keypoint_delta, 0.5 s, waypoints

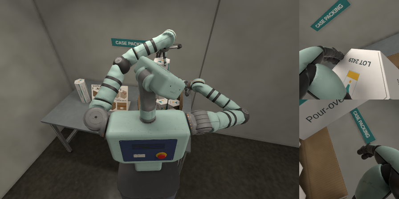R 246 631 886, -2 91 43, -52 -37 77, 81, tips 13 -31 89, 18 110 90, 4 111 91. L 78 404 878, -1 100 0, 32 0 -95, 81, tips 14 16 100, 18 -96 100, 4 -95 103. Base. Camera 1157, 0 64 77, 100 0 0

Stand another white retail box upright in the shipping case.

R495500502502499500501500500t500500500i500500500m500500500 L495499502500500501500501501t498477505i500518504m500514502 B496493497
